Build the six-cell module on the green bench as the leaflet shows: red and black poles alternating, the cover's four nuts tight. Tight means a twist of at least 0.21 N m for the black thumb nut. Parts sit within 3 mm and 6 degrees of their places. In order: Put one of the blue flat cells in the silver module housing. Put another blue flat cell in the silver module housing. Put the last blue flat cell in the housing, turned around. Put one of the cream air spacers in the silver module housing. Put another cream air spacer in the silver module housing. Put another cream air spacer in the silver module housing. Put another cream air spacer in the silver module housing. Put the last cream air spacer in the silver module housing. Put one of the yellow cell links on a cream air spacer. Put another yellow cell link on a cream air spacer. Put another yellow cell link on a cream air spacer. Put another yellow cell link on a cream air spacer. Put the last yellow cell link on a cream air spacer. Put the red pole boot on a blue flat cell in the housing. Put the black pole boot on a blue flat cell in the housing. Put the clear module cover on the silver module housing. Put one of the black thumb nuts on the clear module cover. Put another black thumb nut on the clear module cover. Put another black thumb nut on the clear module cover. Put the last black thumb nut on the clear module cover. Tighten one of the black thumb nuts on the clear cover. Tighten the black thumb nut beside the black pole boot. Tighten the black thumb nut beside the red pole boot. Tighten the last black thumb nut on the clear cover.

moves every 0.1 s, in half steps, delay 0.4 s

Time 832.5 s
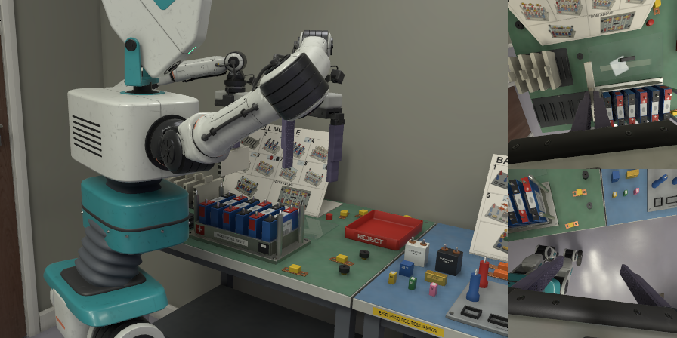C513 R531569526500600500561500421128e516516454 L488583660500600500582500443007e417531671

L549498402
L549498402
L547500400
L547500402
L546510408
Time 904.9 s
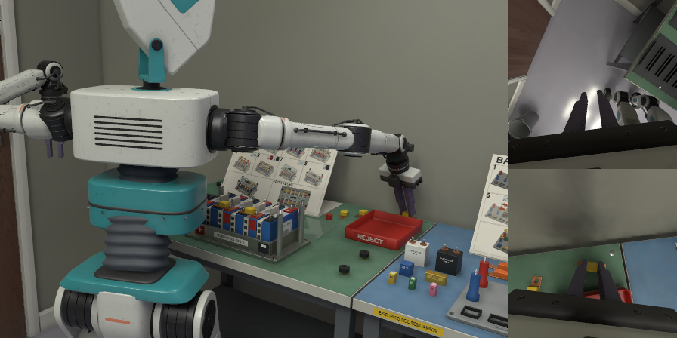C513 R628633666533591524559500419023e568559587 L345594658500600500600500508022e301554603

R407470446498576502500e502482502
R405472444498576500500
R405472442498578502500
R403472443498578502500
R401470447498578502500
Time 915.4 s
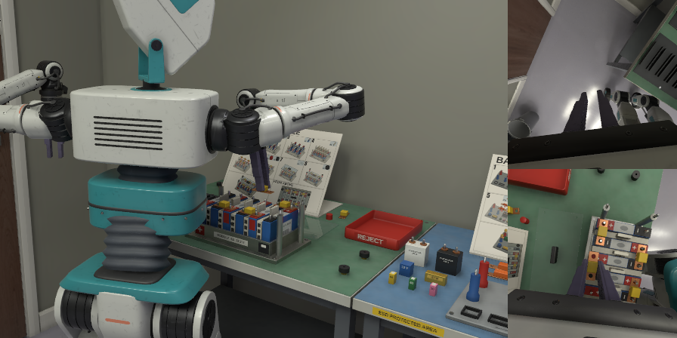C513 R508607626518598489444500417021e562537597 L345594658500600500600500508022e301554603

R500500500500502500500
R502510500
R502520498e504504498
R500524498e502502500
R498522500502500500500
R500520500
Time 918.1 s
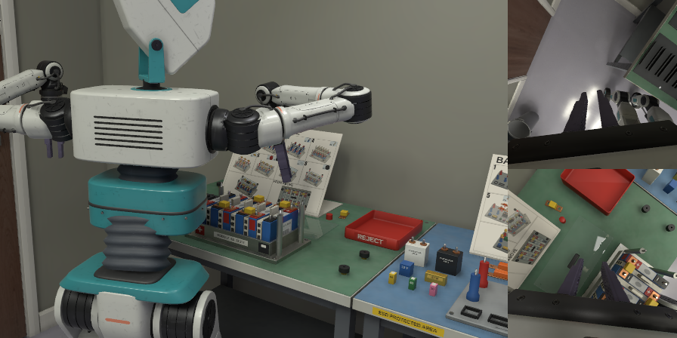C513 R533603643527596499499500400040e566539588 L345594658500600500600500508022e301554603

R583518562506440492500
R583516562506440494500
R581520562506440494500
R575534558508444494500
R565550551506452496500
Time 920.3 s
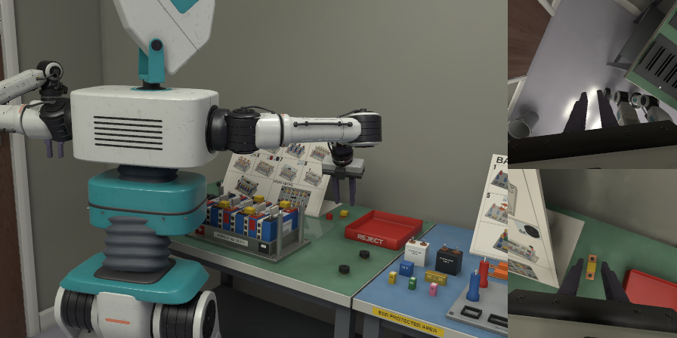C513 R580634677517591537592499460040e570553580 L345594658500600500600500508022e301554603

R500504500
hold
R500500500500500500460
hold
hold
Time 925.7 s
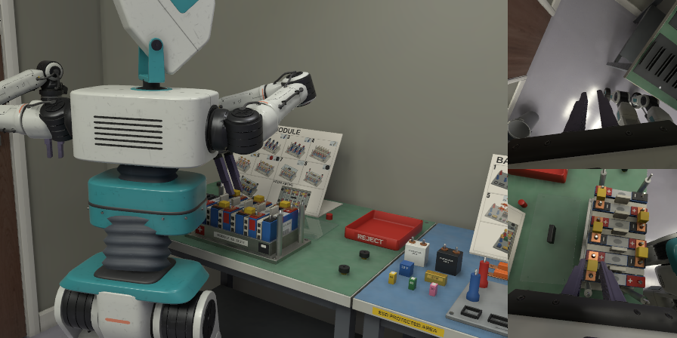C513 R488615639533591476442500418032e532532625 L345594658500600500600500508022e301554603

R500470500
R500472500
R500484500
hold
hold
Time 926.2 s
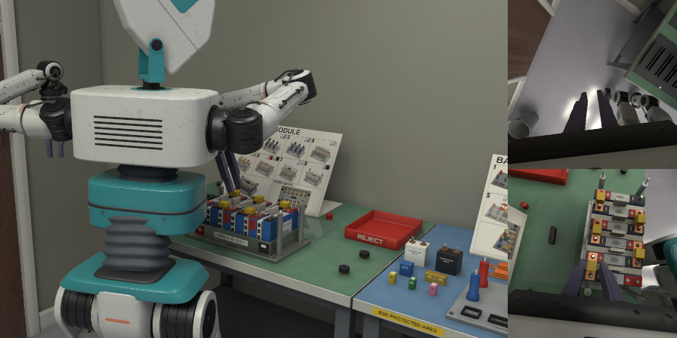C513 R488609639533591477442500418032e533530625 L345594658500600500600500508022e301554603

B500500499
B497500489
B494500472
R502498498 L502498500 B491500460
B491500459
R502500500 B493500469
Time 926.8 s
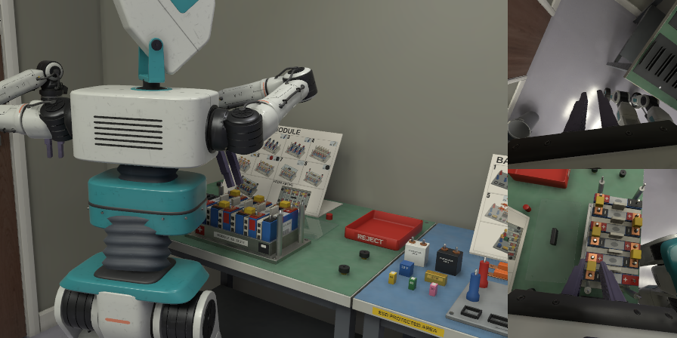C513 R489608639533591476442500419032e533529623 L345594658500600500600500508022e302554604

hold
R498500502 L498502500
hold
hold
hold
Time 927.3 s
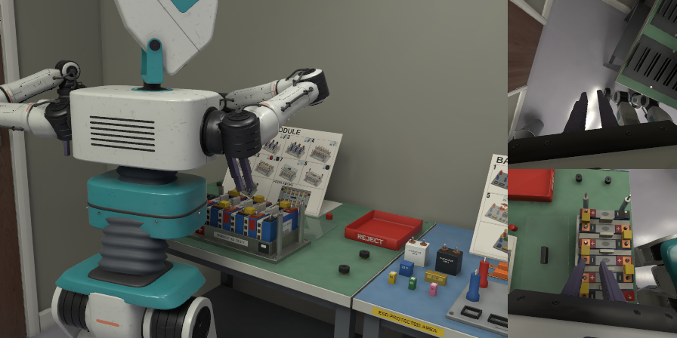C513 R497608627530591473432500427032e539529606 L357594665500600500600500495022e307553616

R514500507502500502500
R531502519504500504500
R554504531506500508500
R574504542508498510500
R584508550511498512500
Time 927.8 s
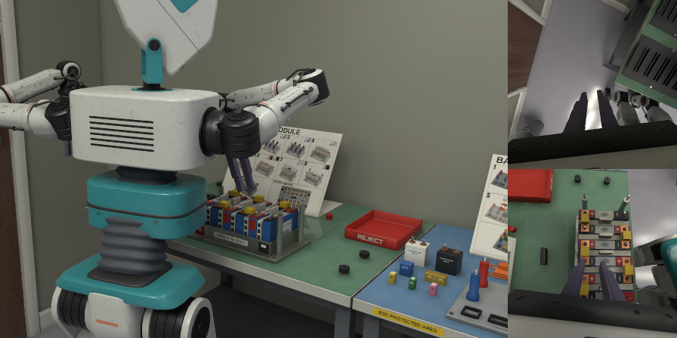C513 R497608628530591473433500426032e540529606 L357594665500600500600500495022e307554615

R587514552511498512508
R589518552510498510500
R589520552510498510500
R588520550511498512500
R587520552513498511500e519518479
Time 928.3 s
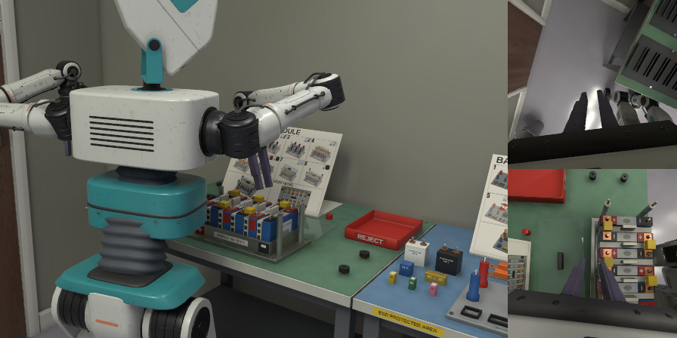C513 R518610640521596481433499426032e552533596 L357594665500600500600500495022e307554615

R587520552512498509500e513514483
R587520552512498509500
R589520552513500511500
R584524550511500512500
R572538547510498508500
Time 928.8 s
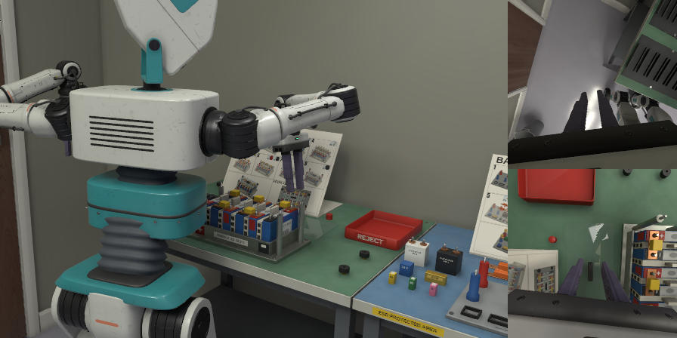C513 R540615652511599489434499425040e558539589 L357594665500600500600500495022e307554615

R558550539508498506500
R533550522
R508540510504500500500
R498520504
hold
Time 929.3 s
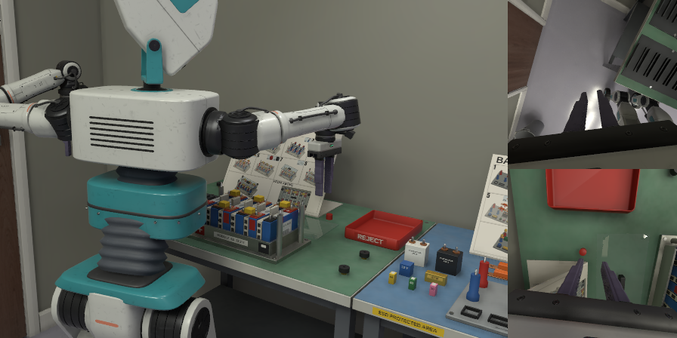C513 R562623665501600498435499424040e557547593 L357594665500600500600500495022e307554615

R498500502500500500500
hold
hold
hold
hold
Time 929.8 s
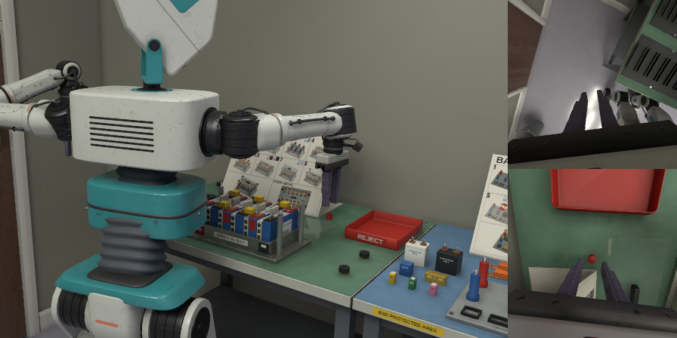C513 R565630667500600500435500424040e557550594 L357594665500600500600500495022e307554615

R502508500
R504518498
R504532498
R502544498
R500542500
R500530500
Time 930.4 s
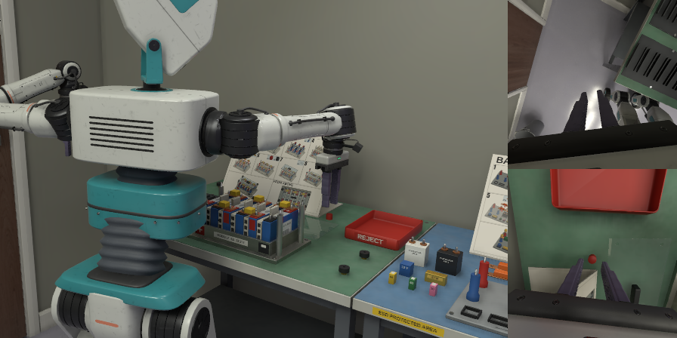C513 R565632667500600500435500424040e556551594 L357594665500600500600500495022e307554615

R500518500
R500512500
hold
hold
R500498500500500500460
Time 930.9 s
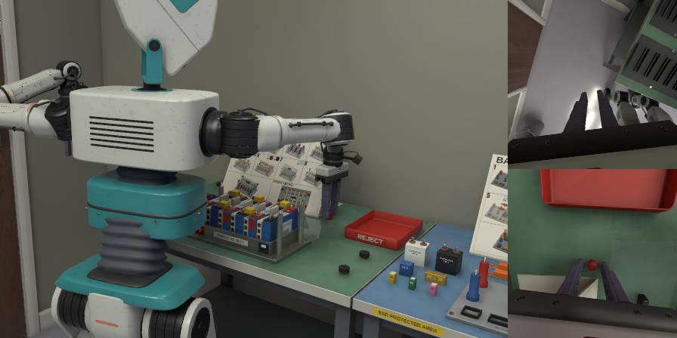C513 R566641667500600500435500424040e556556595 L357594665500600500600500495022e307554615

hold
R500500500
hold
hold
hold
hold
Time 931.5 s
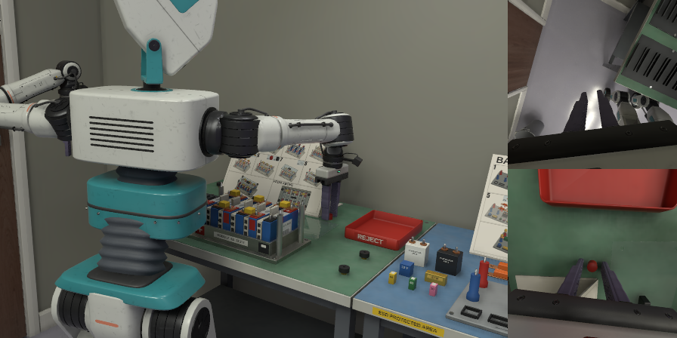C513 R566642667500600500435500424022e555556595 L357594665500600500600500495022e307554615

hold
R500486500
R498466500
R488438495
R471422487
R447430475500498500500e520456465
R426450464e520464461
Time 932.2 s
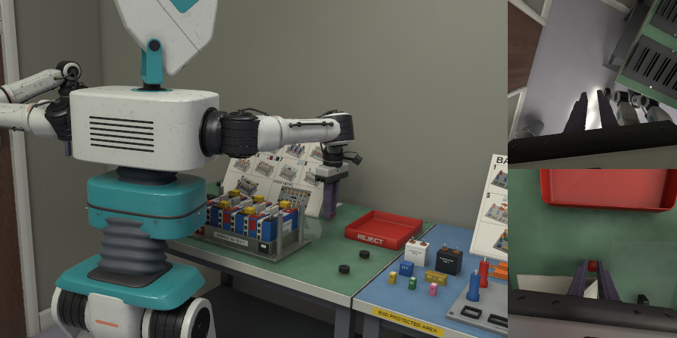C513 R566638667500600500435500424020e556554594 L357594665500600500600500495022e307554615

R416464456498498502500e516470465
R410472454498496502500
R408474454
R408474454498498502500
R406474456
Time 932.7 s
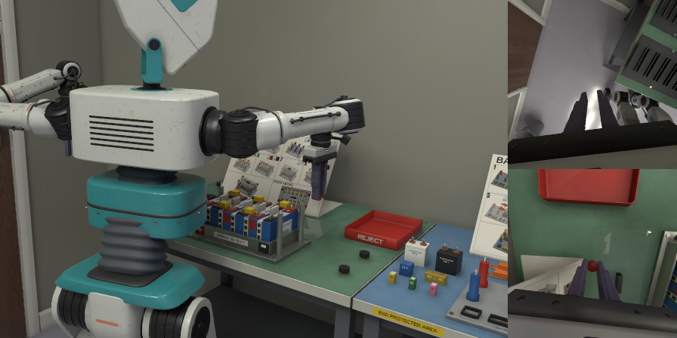C513 R550622659501600501436501423020e561544585 L357594665500600500600500495022e307554615

R406474456498498502500
R408474454498496502500
R408474456
R406476456498498502500e483474521
R406478454
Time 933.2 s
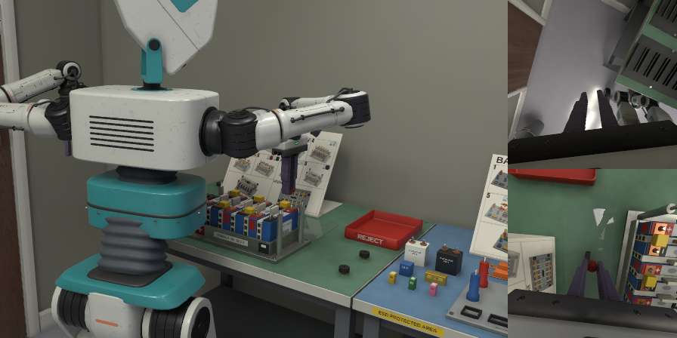C513 R522613646500600501439501421020e562539582 L357594665500600500600500495022e307553615

R406486454498498500500
R406492454498496500500
R406496454
R406498454500498502500
R408498456500496502500
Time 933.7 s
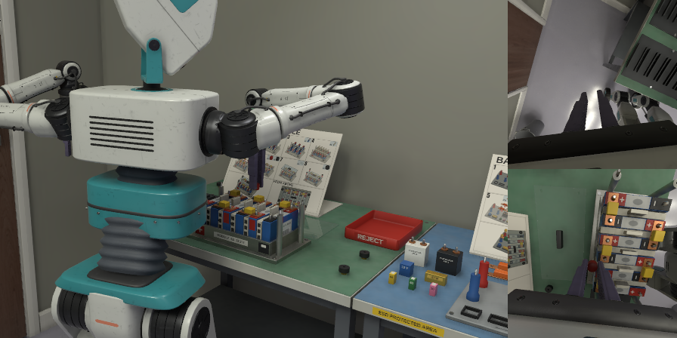C513 R499608634501600500440501420020e557533588 L357594665500600500600500495022e307554615

R414496460e448478547
R434498469
R459500478
R482500491
hold
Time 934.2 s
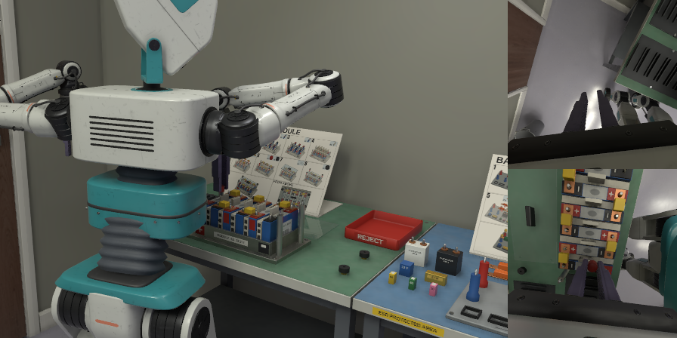C513 R472607621501600501442501418020e544528602 L357594665500600500600500495022e307553615

R500500500
hold
R500502500
R500510502
R500520502
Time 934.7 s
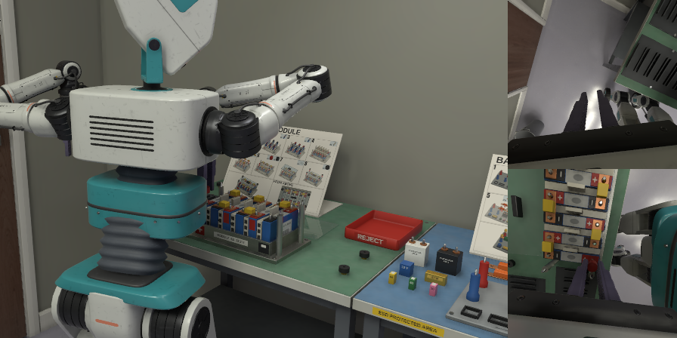C513 R468607619500600500442500418020e540527605 L357594665500600500600500495022e307553615

R500524502
R500522500
R500520500
R500518500
R500514500
R500510500500500500511
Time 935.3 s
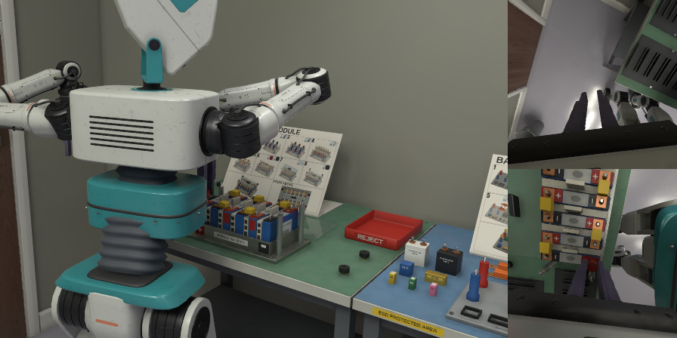C513 R468612620500600500442500418020e540529606 L357594665500600500600500495022e307553615

hold
hold
hold
hold
hold
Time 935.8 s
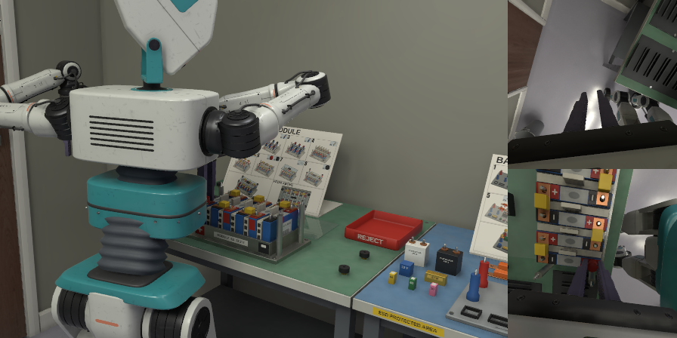C513 R468615620500600500442500418020e540531607 L357594665500600500600500495022e307553615

R500488500
R500474500
R500470500
R500472500
R500482500
R500494500
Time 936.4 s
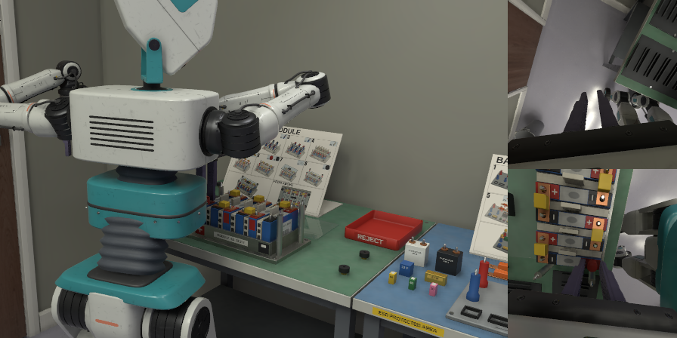C513 R468614620500600500442500418031e540530606 L357594665500600500600500495022e307553615

hold
hold
B500500498
B500500492
B500500482
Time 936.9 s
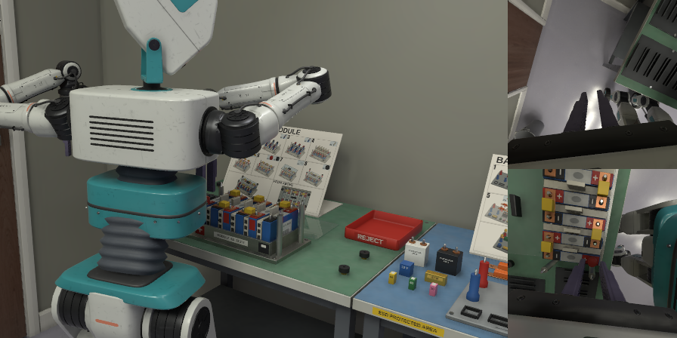C513 R468609620500600500442500418031e540528605 L357594665500600500600500495022e307553615

B500500473
B500500464
L502500500 B500500456
R502500500 L502500502 B500500448
B500500442
B500500436
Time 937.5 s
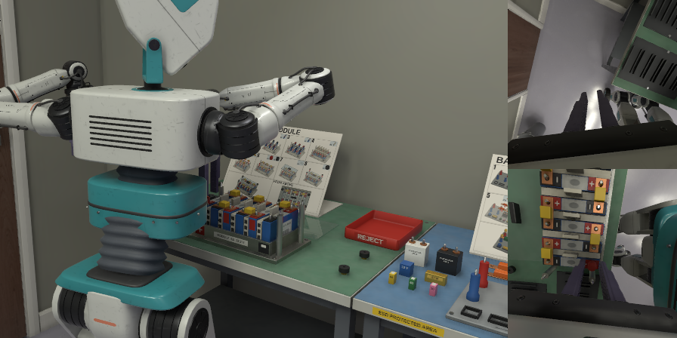C513 R473609617500600500436500423031e544528597 L366594670500600500599500487022e312553625

B500500430
R500500498 B500500426
L502500500 B500500424
B500500422
B500500420
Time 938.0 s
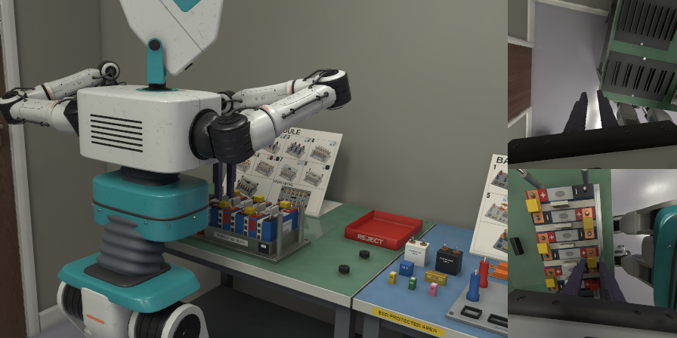C513 R484609607500600500422500438031e550528569 L390594682500600500595500467022e331553652

B500500421
B500500422
B500500425
B500500428
B500500433
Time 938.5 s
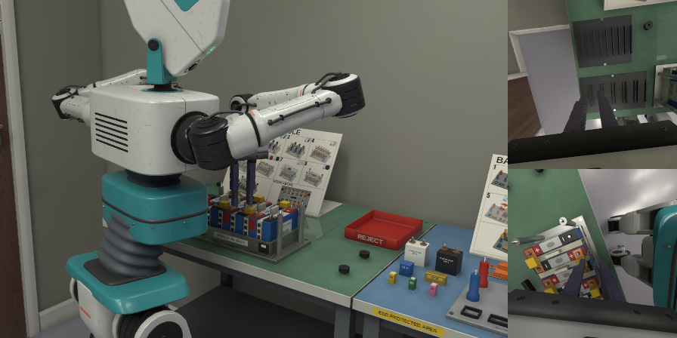C513 R497609589500600500407500464031e548528534 L430594689500600500581500441022e364553678

B500500438
L498500500 B500500445
B500500452
R500500502 B500500460
B500500468
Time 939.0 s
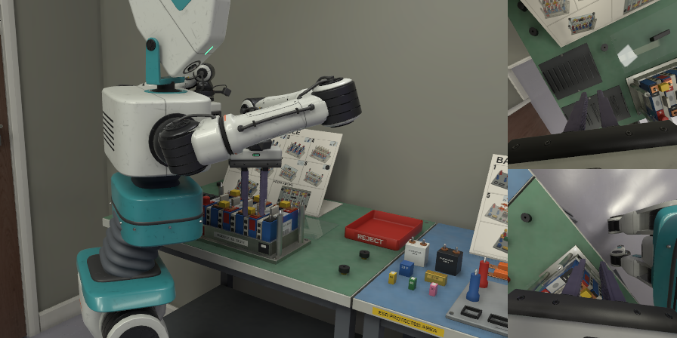C513 R503609569500600500400500494031e538528503 L469594683500600500559500419022e399553692

B500500477
L498500500 B500500486
L498500502
L498500502
hold
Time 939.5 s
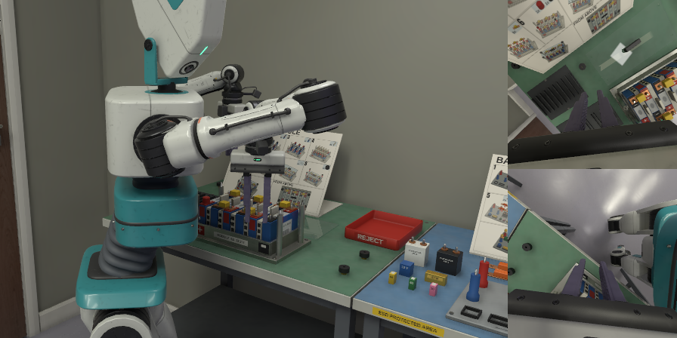C513 R504609559500600500400500507031e529528489 L485594677500600500548500412022e418553695

hold
hold
R503498486 L499504514498486502518
R506494468 L496508534498468504500
R513490441 L491512559496446506500
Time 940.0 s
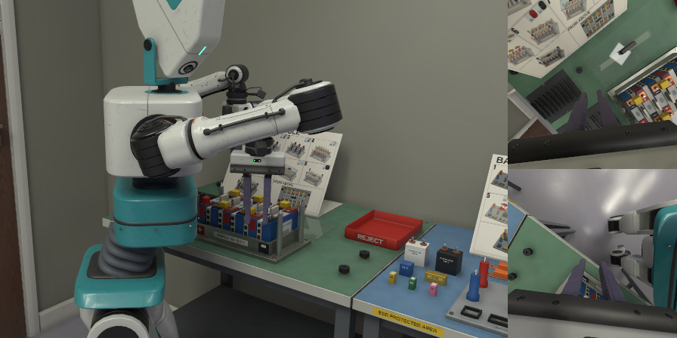C513 R504609558500600500400500509031e528528488 L487594677500600500546500411022e419553695

R518488419 L488516579492424506500
R522486407 L482520591490414506500
R521484403 L476522593490410506500
R521484401e435514393 L472522593490410504500e482514495
R523486401 L468522592490410502500e484516495
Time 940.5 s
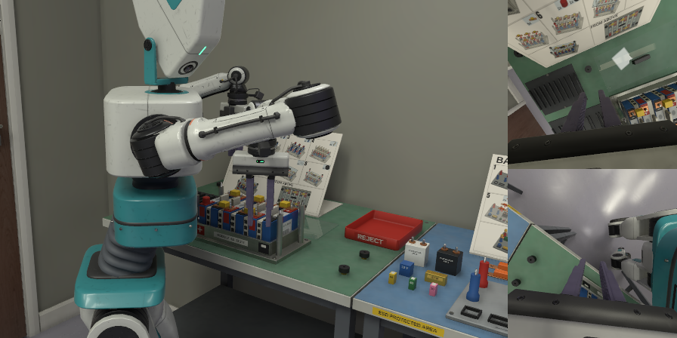C513 R508606543500600501400500509031e525529473 L485597691497600494582499443040e417555694

R523486401 L466520592490410500500e480514493
R523484401 L464520592490412498500e480510493
R521484401 L464520592490414494500e482512493
R523484401 L466522594492412494500e486516493
R523486401 L472530593494414492500
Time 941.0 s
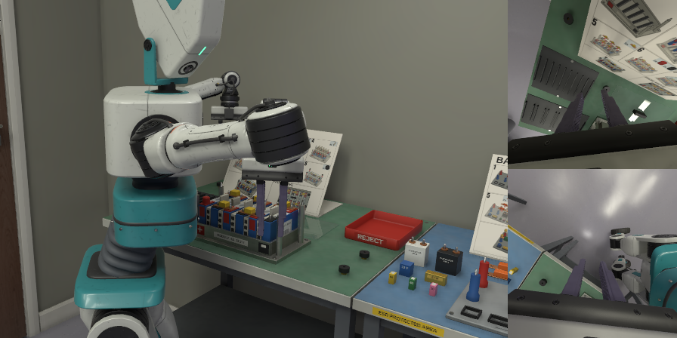C513 R514602516500600501400500509031e506535443 L476603717505598481597500526040e412558693

R525486401 L478538593496416492500
R523484399 L488546593496418492500
R523484401 L502554592498422490500
R523484403 L520556591500426490500
R524484409 L534554588502428490500
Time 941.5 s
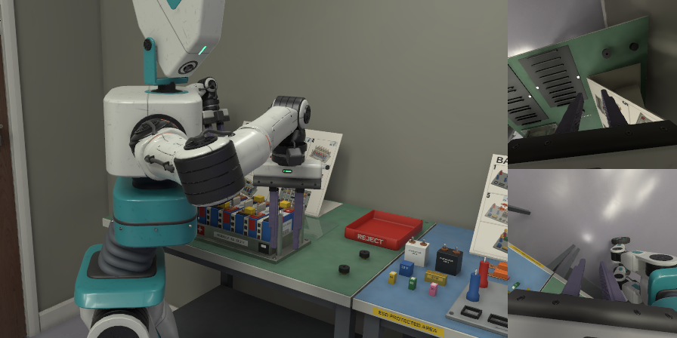C513 R519598492500600501400500509031e482546427 L469610740524596484554501584040e408560692

R519490431 L548546584504434492500
R512494457 L554540576504444492500
R507496480 L545528556506460494500
L530516537506474496500
R500500498 L517508517
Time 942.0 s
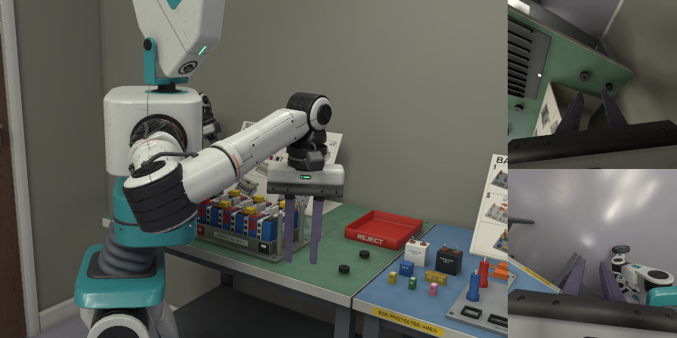C513 R524595468500600501400500509031e469552424 L475624764537593503487501599040e416557694

L508502506
L504500502500500500500
hold
hold
L504508500
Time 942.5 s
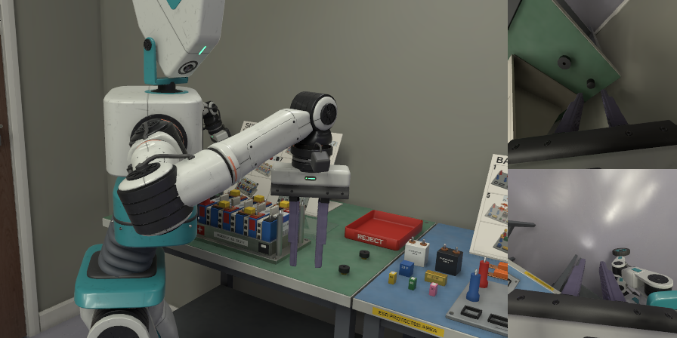C513 R525594465500600500400500509031e468553424 L482629772538591514467500594040e424553696

L506520498
L506534498
L502544500
L500540502
L500530500e514510499
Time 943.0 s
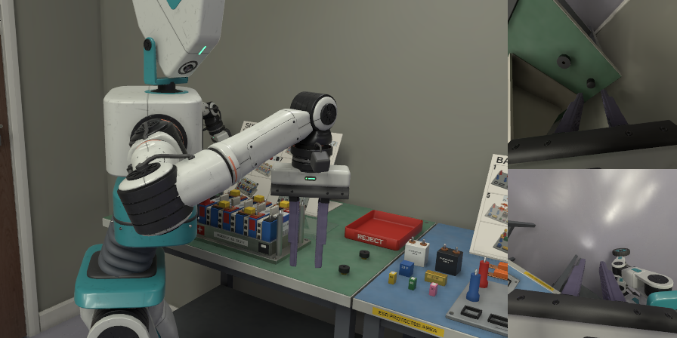C513 R525594465500600500400500509031e468553424 L483631772538591514466500594040e426553696

L500518500e506510500
Re502500500 L500510500e502508500
hold
hold
L500500500
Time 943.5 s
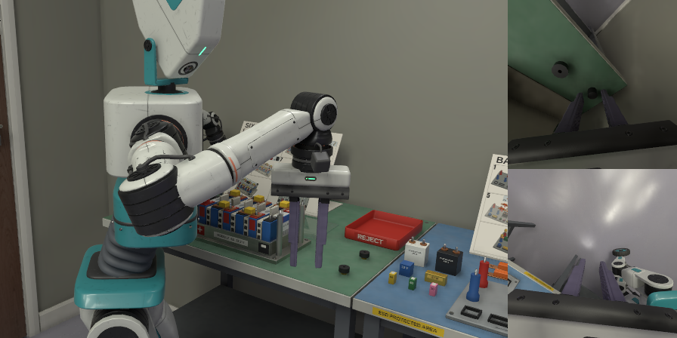C513 R525594465500600500400500509031e468553424 L483640772538591514467500594040e431555696

L500500500500500500460
hold
hold
L500502500
hold
hold
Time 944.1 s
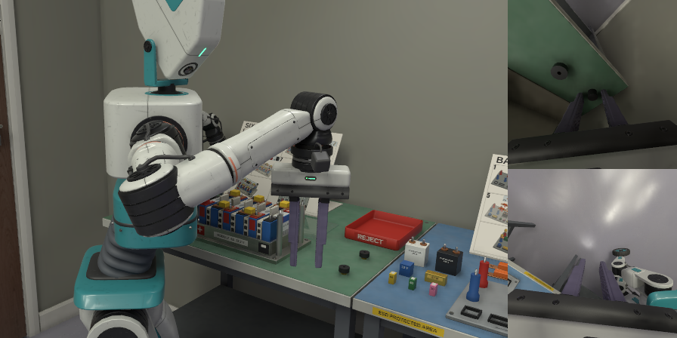C513 R525594465500600500400500509031e468553424 L483641772538591514467500594028e431555696

hold
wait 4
Re500498500 Le492508500
hold
hold
hold
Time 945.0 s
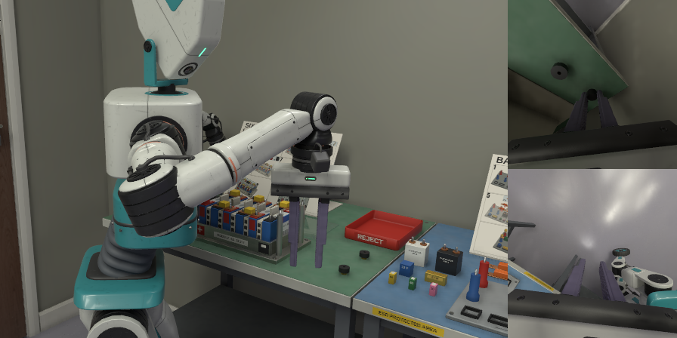C513 R525594465500600500400500509031e468553424 L483641772538591514467500594021e431555696

hold
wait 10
Le484534497
hold
Le482538495
hold
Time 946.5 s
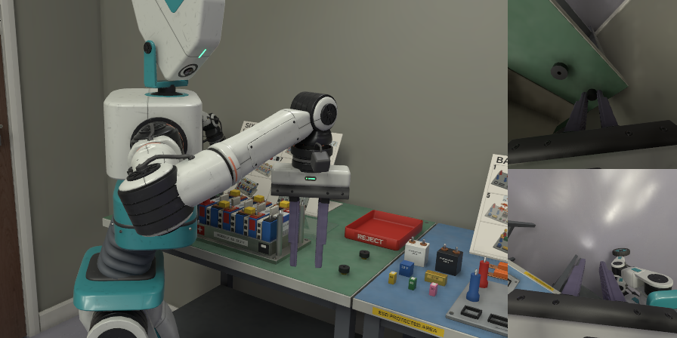C513 R525594465500600500400500509031e468553424 L483641772538591514467500594021e430556696

Le484534495
hold
Le484534495
hold
L484496509e488524495
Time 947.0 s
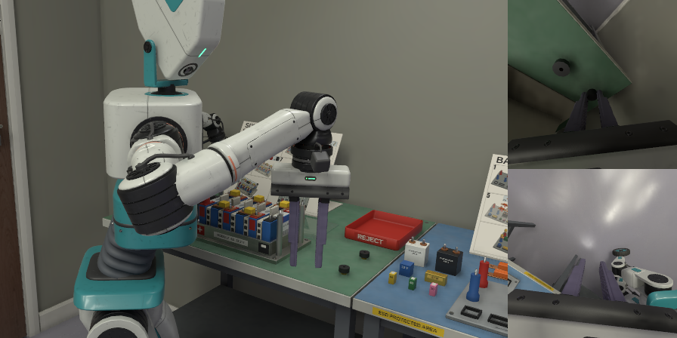C513 R525594465500600500400500509031e468552424 L485641771539591513468500595021e429560696

L494482504
L500460502
L502426500
Re502500500 L502402500e492410504
L502392496e500404498
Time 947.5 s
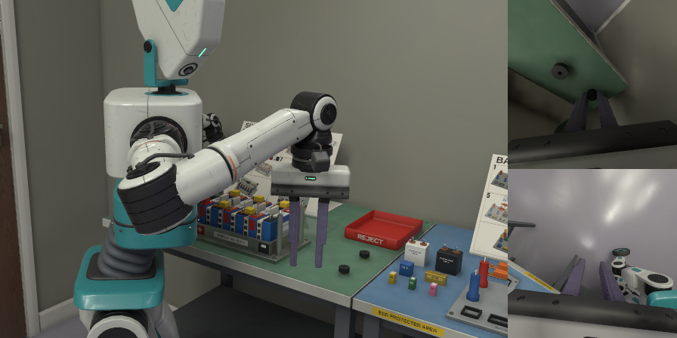C513 R525594465500600500400500509031e468552424 L483638772538591514466500594021e427564695

R500500500 L502392494498504500500e502422492
L502390490500510498500e496440492
L501392484500516500500
L501394480498518500500
L503394480498520500500
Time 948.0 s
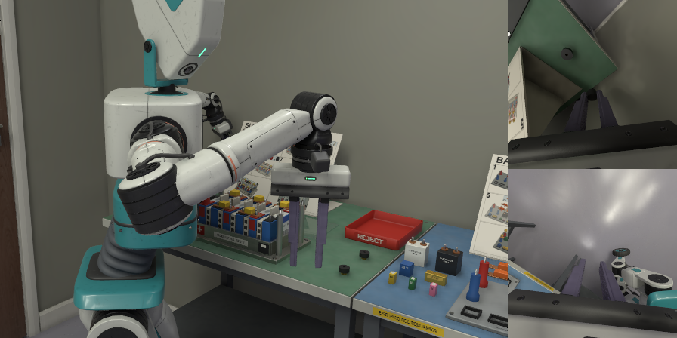C513 R525594465500600500400500509031e468553424 L483611772538591513468500595021e425543695

L505394480500520500500
L505400472500528500500
L509420443500556500500
L514448415500584500500
L513482401498598500500
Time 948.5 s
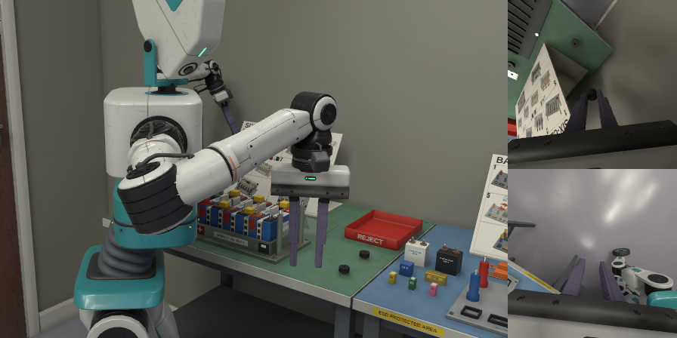C513 R525594465500600500400500509031e468552424 L484581766540591506487500599021e429530693

L513508395498604502500
L511520395498606500500
L509522397498608500500
L509522401500606500500
L509520403500606500500
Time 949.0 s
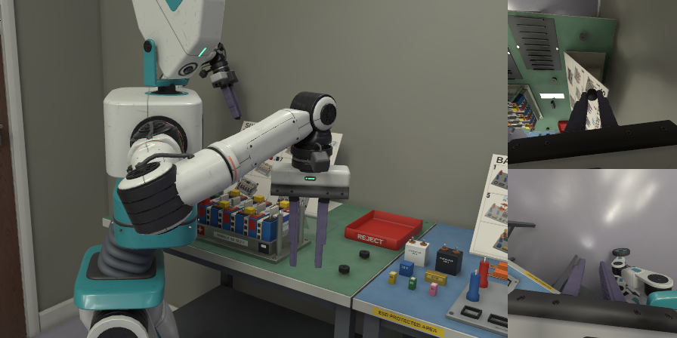C513 R525594465500600500400500509031e468552424 L487572745533592477557500582021e438526692

L510518407498606500500
L512520411498604500500
L514520413498604498500
L516518415500604498500
L518518419500604498500
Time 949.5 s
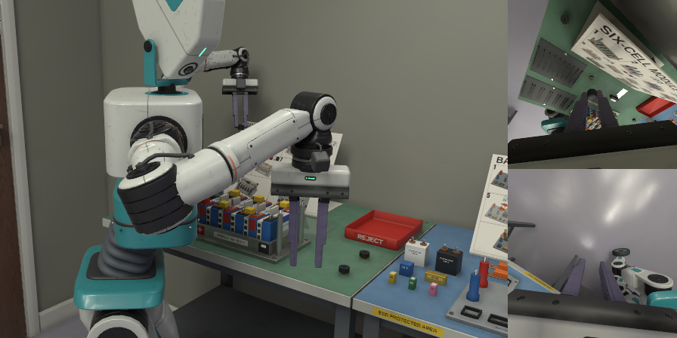C513 R525594465500600500400500509031e468552424 L490579715492591460599501483021e442522690

L522518421498604500500e529466475
L524520423498604500500e533466472
L526520423498604498500
L530518422498604498500
L532518422498604500500e531486480
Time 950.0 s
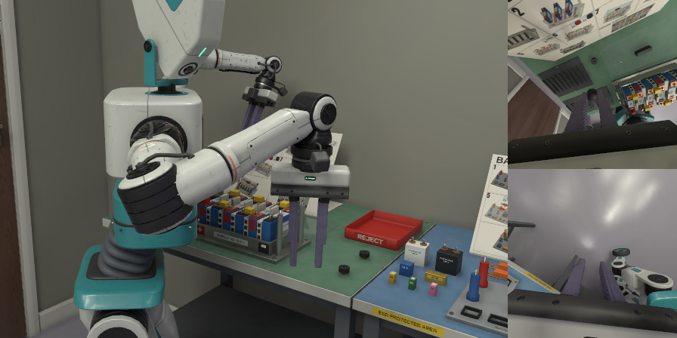C513 R525594465500600500400500509031e468552424 L495584695463591482547501411021e448514685

L536520422498604500500e531490482
L538520422498604498500e529486479
L538520420498604498500e529492481
L538520416496604500500e530506491
L538520414496602500500e532520498
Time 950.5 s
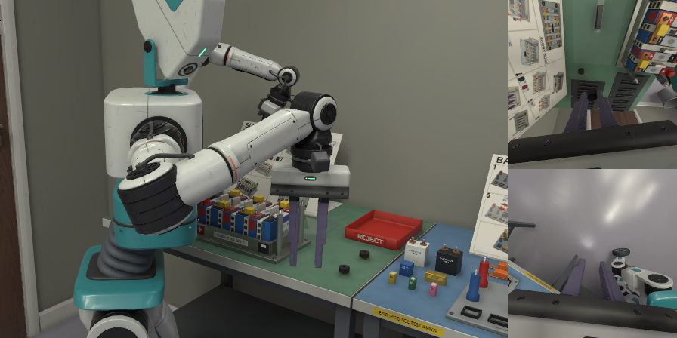C513 R525594465500600500400500509031e468552424 L503589673464591522449500414021e457508678

L538520412498602500500e530518499
L536520410498604498500e524508493
L532518406498604500500e518502491
L527518403498604500500e516502491
L523520401498604500500e514506497
